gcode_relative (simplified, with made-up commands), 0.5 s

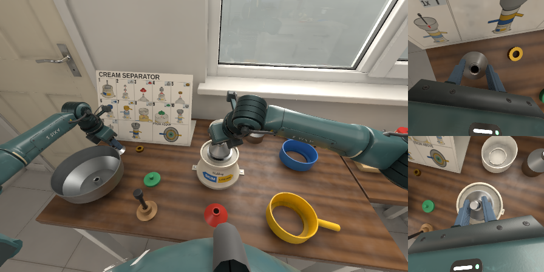R 501 2 163, 48 25 -84, 46 -89 0, 26. L 558 443 34, 25 -10 -96, -37 -93 0, 46. Base. Camera 112 10 531, 74 9 -67, 12 -99 0

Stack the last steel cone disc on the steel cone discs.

T1 G91 G1 X0.0 Y0.0 Z0.0 A0.0 B0.0 C0.0 S0.5
T2 G91 G1 X0.1 Y-0.3 Z-0.5 A0.0 B0.0 C0.0 S1.0
